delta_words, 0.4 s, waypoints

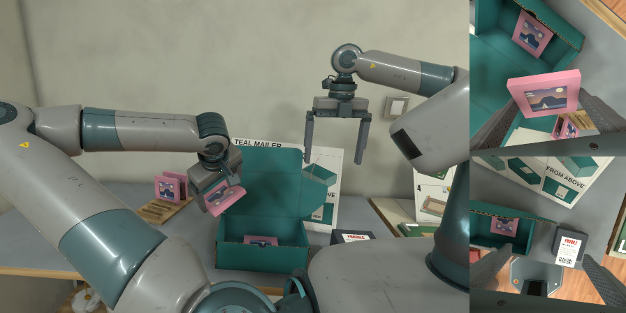R 274 253 750, 0 100 0, 100 0 0, 128. L -31 354 720, 6 81 59, -75 42 -51, 106. Base. Camera 561, 1 32 95, 100 -3 0

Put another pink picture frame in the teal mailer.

R right 0 L right 102 down 63 away 7 tipaway 1 cw 30 tipleft 22 close 15 B500500500
